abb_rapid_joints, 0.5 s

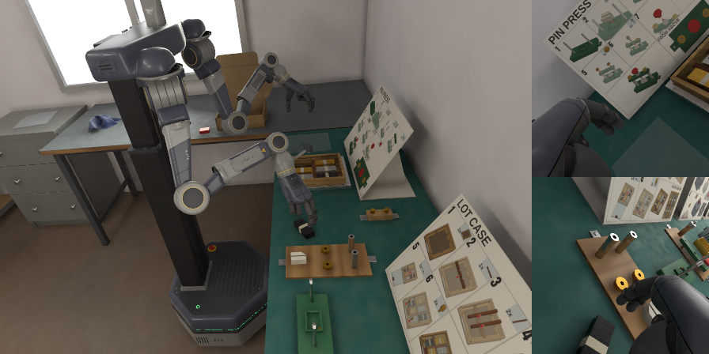R joints 66 32 -95 101 -6 -98 89, 439 -283 74, 1 -2 -100, 50 -87 2, 84, tips 15 -3 124, 24 96 126, 7 96 125, -10 40 66, -21 39 59. L joints -25 26 62 112 9 -100 -51, 452 288 182, 4 -1 -100, -97 26 -5, 83, tips 15 2 124, 24 -96 126, 6 -96 125, -10 -40 66, -22 -39 60. Torso joints 662. Base. Camera 441 -1094 782, -11 82 -56, 99 5 -12
T_ROB_R: MoveAbsJ [65.9,32.0,-95.3,101.1,-6.3,-98.0,89.3], vmax, fine, tool0;
T_ROB_R: g_MoveTo 84.3;
T_ROB_R: Set_thumb [15.2,-3.2,124.2];
T_ROB_R: Set_index [24.0,95.9,125.7];
T_ROB_R: Set_middle [6.7,96.2,125.2];
T_ROB_R: Set_ring [-10.1,40.3,66.1];
T_ROB_R: Set_little [-21.2,39.2,59.5];
T_ROB_L: MoveAbsJ [-24.7,25.9,61.5,112.5,8.9,-100.3,-50.7], vmax, fine, tool0;
T_ROB_L: g_MoveTo 82.7;
T_ROB_L: Set_thumb [14.7,1.9,124.5];
T_ROB_L: Set_index [23.6,-95.6,125.7];
T_ROB_L: Set_middle [6.1,-95.8,125.2];
T_ROB_L: Set_ring [-9.9,-40.3,65.9];
T_ROB_L: Set_little [-21.6,-38.6,59.7];
Set_torso [661.7];
Set_base [0.0,0.0,0.0];

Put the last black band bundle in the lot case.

T_ROB_R: MoveAbsJ [68.1,30.1,-99.7,95.9,-8.3,-92.2,92.2], vmax, fine, tool0;
T_ROB_R: g_MoveTo 92.9;
T_ROB_R: Set_thumb [15.2,-7.2,124.2];
T_ROB_R: Set_index [24.0,100.9,125.7];
T_ROB_R: Set_middle [6.7,101.2,125.2];
T_ROB_R: Set_ring [-10.2,40.7,65.6];
T_ROB_R: Set_little [-20.8,39.2,59.5];
T_ROB_L: g_MoveTo 82.5;
T_ROB_L: Set_thumb [14.7,1.4,124.4];
T_ROB_L: Set_middle [6.1,-96.0,125.2];
T_ROB_L: Set_ring [-10.0,-40.3,65.5];
T_ROB_L: Set_little [-21.3,-38.6,59.7];
Set_base [-0.1,0.0,0.0];
